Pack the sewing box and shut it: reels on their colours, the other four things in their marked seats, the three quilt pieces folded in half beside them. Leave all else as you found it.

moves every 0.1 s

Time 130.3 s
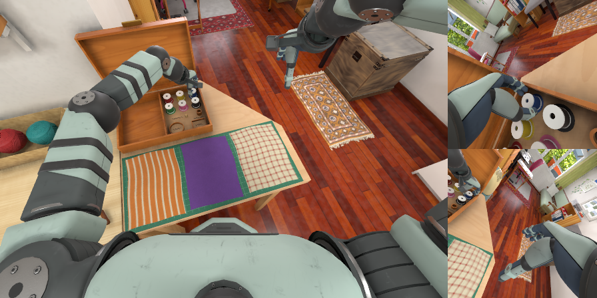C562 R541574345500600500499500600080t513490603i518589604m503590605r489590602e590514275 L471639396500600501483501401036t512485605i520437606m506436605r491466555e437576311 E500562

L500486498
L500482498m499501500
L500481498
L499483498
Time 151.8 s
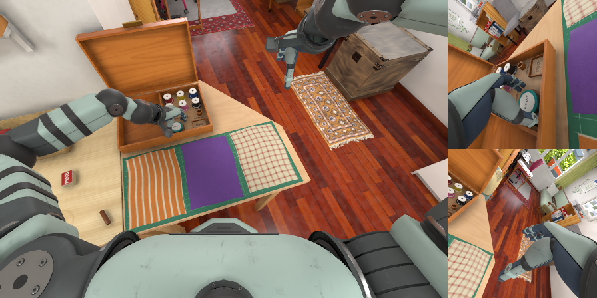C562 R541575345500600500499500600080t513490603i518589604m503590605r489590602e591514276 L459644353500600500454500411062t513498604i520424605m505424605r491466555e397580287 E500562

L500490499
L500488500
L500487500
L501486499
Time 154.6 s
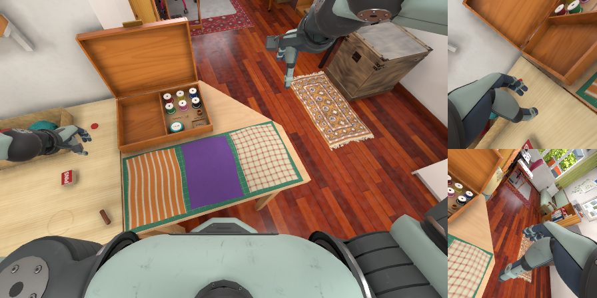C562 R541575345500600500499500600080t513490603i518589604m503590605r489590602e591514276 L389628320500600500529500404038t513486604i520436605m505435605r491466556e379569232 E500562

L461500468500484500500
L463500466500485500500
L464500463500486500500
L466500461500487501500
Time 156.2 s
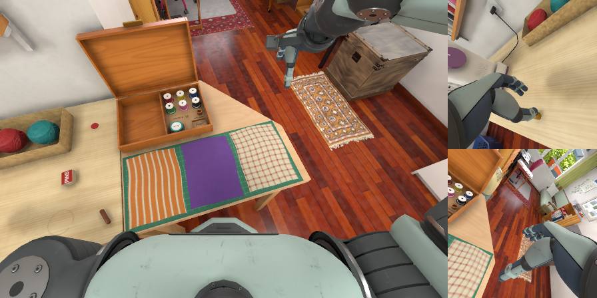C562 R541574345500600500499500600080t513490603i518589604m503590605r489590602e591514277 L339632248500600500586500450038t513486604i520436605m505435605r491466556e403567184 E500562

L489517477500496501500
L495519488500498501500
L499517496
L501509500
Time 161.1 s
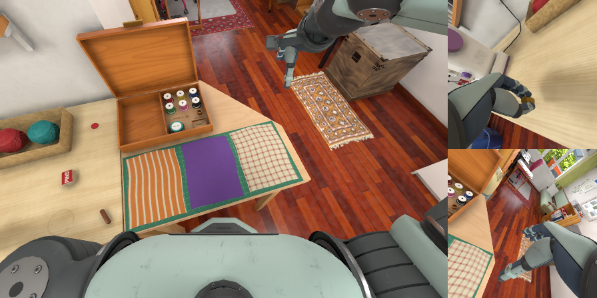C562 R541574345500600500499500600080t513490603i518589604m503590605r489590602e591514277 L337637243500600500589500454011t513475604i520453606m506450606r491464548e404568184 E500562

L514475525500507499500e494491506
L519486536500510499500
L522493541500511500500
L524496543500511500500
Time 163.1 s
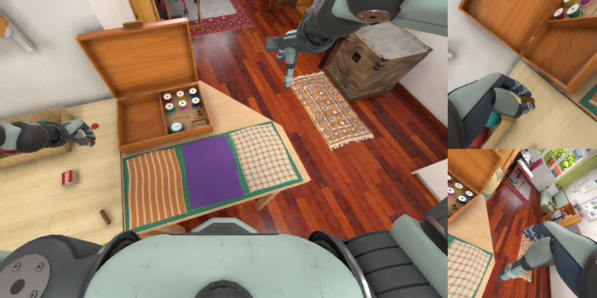C562 R541575345500600500499500600080t513490603i518589604m503590605r489590602e591514276 L396629329500600500521500402011t513475604i520453606m506450606r491464548e378570240 E500562

L541499528500514500500
L542499526500514500500
L543499526500513500500
L543499526500514500500e510507539
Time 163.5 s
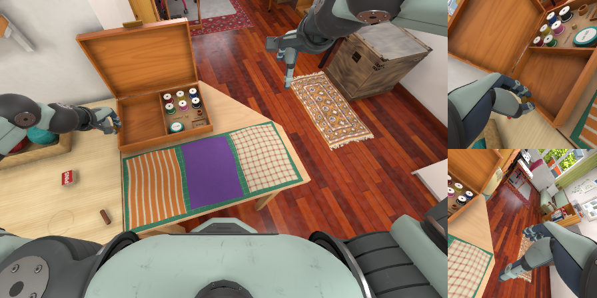C562 R541575345500600500499500600080t513490603i518589604m503590605r489590602e591514276 L414628341500600499501499400011t513475604i520453606m506450606r491464548e380571256 E500562

L543499525500515500500e512508538
L543500524501515499500
L543499524501514499500
L542500522500512500500
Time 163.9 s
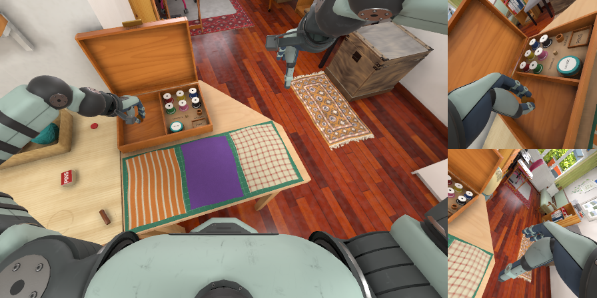C562 R541574345500600500499500600080t513490603i518589604m503590605r489590602e591514276 L432628352500600500479500402011t513475604i520453606m506450606r491464548e386573272 E500562

L544500522500510500500
L545500521501508500500
L546500520501507500500e526505533
L546501519500508500500e530506533
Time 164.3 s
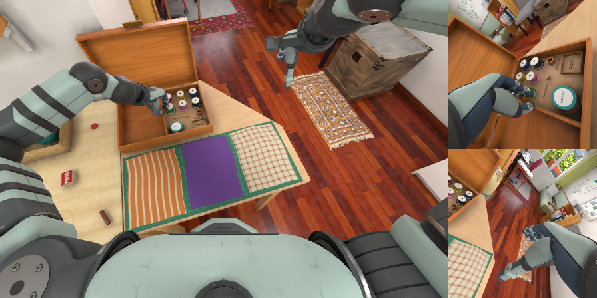C562 R541575345500600500499500600080t513490603i518589604m503590605r489590602e591515276 L451629361500600500467500406011t513475604i520453606m506450606r491464548e396575287 E500562

L546503518500509500500e532504531
L540508515501508500500e529504525
L527517510501505500500e521508516
L514523505e511513507
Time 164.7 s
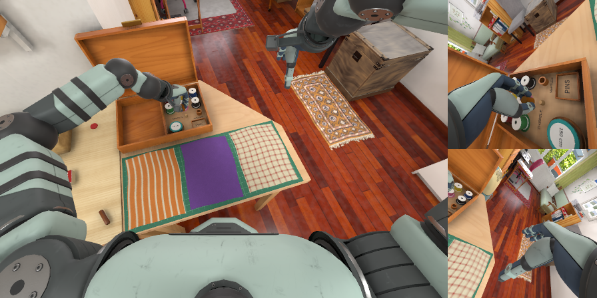C562 R541574345500600500499500600080t513490603i518589604m503590605r489590602e590514275 L465634368500600500458499409011t513475604i520453606m506450606r491464548e407577297 E500562

L505522501e505513502
L501515499
L500506498
hold
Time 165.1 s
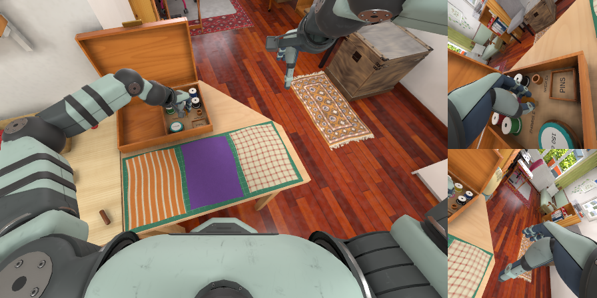C562 R541574345500600500499500600080t513490603i518589604m503590605r489590602e591514275 L466640368500600500458500409011t513475604i520453606m506450606r491464548e409580298 E500562

L500499499
hold
hold
L500501499
L500503499
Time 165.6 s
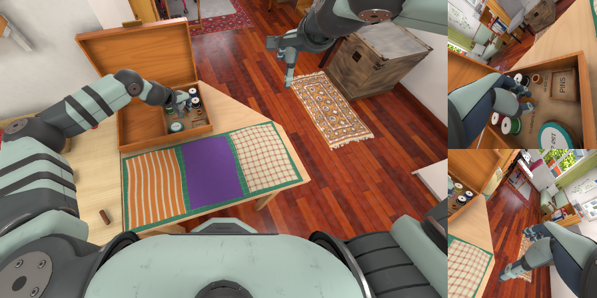C562 R541574345500600500499500600080t513490603i518589604m503590605r489590602e590514275 L466641368500600500458500409011t513475604i520453606m506450606r491464548e408580298 E500562

L500505499
L500506499
L500506499
L500505499
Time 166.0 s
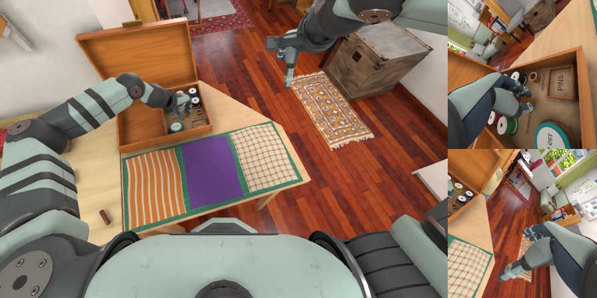C562 R541574345500600500499500600080t513490603i518589604m503590605r489590602e590514275 L466643368500600500458500409011t513475604i520453606m506450606r491464548e409582298 E500562

L501504499
L501503498
hold
hold
hold
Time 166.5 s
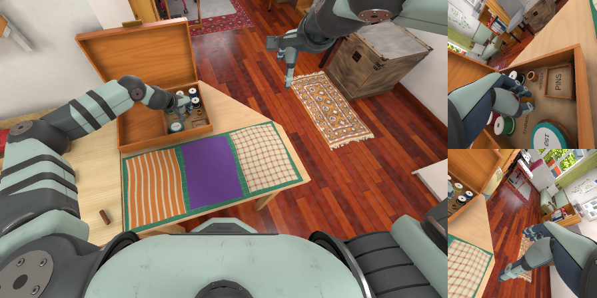C562 R541574345500600500499500600080t513490603i518589604m503590605r489590602e590514275 L466645368500600500458500409011t513475604i520453606m506450606r491464548e409582297 E500562

Lt501496499i500501500m500503499
Lt500499500i500501500m500501500
Lt500501500i500499500m500499500
hold
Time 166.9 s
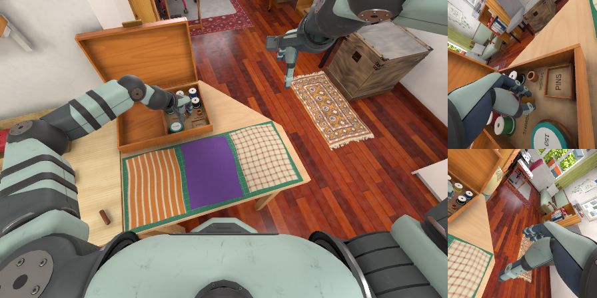C562 R541574345500600500499500600080t513490603i518589604m503590605r489590602e590514275 L466645368500600500458500409013t514476605i521452606m506450606r491464548e409582297 E500562

Lt500501500i500499500m500499500
Lt500501500i500499500m500498500
Lt500505500i500494500m500494500
Lt499506499i499489499m500492499r500501504
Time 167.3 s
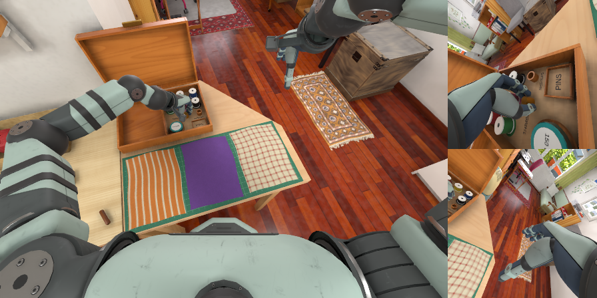C562 R541574345500600500499500600080t513490603i518589604m503590605r489590602e590514275 L466645368500600500458500409020t513479605i521448606m506445606r491464548e409582297 E500562

Lt499504499i499491499r500502505
Lt499501500m500497500r500502505
Lt500498500r500501504
hold
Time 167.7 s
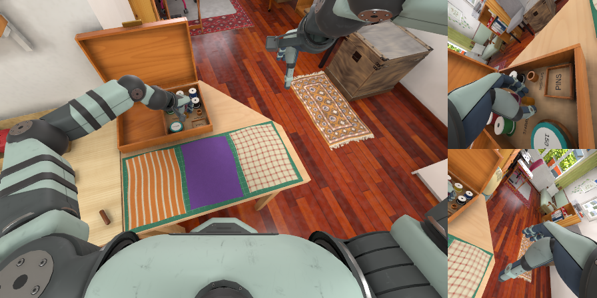C562 R541574345500600500499500600080t513490603i518589604m503590605r489590602e590514275 L466645368500600500458500409027t513481604i520441605m506441606r491467554e409582297 E500562

hold
hold
L499489499r500500501
L499479498
L500474498
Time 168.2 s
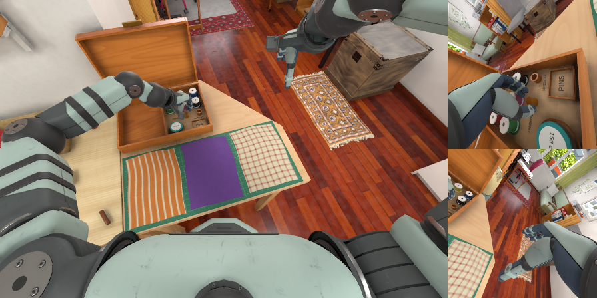C562 R541575345500600500499500600080t513490603i518589604m503590605r489590602e590514275 L466640368500600500458500409026t513480604i520441605m506441606r491467555e408580297 E500562

L501477498
L500485499
Le503501502
hold
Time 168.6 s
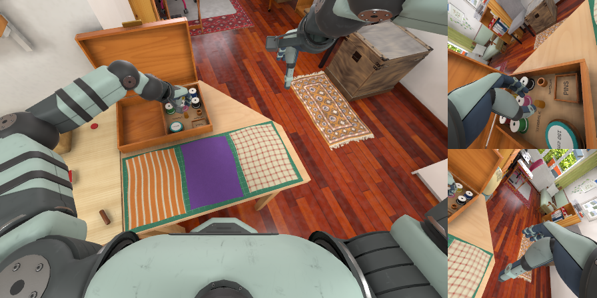C562 R541574345500600500499500600080t513490603i518589604m503590605r489590602e590514276 L466634368500600500458500409026t513480604i520441605m506441606r491467556e408577298 E500562

hold
L492498496500498500500t500503500i500498500m500498499
L482495492500496500500t500506500i500494500m500494499
L470492487500494500500t500509500i500491500m500491500
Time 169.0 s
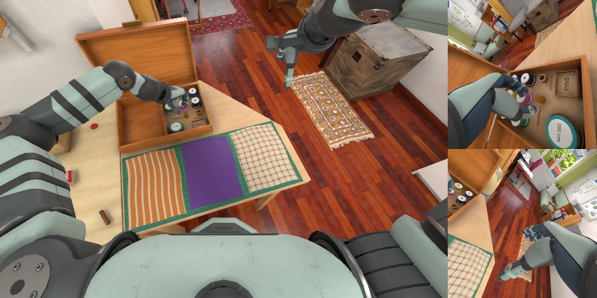C562 R541575345500600500499500600080t513490603i518589604m503590605r489590602e590514275 L463634366500600500460500408029t513481604i520440605m506440605r491467556e405576295 E500562

L462491484500492500500t500511500i500489500m500490500e477498479
L457491481500491500500t500512500i500489500m500489500e473499473
L455492480500491500500t500512500i500489500m500489500e473497470
L455493478500491500500t500509500i500492500m500491500e475496468
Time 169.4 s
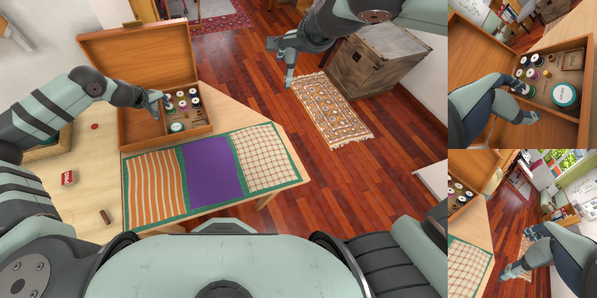C562 R541575345500600500499500600080t513490603i518589604m503590605r489590602e591514276 L444630359500600500473500404058t513496604i520425605m506425605r491467556e394575284 E500562

L457494476499490500500e479496469
L458496474499489500500e480495467
L459497472500488501500e482496465
L459498471500488501500e483497463
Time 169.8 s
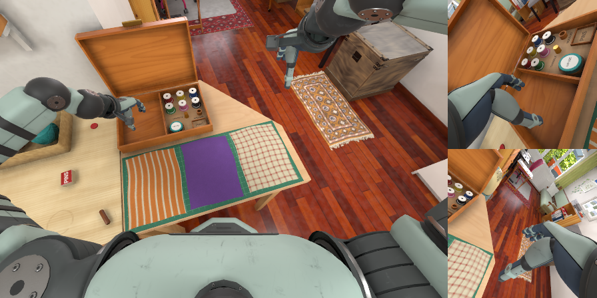C562 R541574345500600500499500600080t513490603i518589604m503590605r489590602e591514276 L426628347500600500489500401068t513501604i520421605m506420605r491467556e385573268 E500562

L459499471500489500500
L460500471500489500500
L460499471500489500500
L460499471500489500500
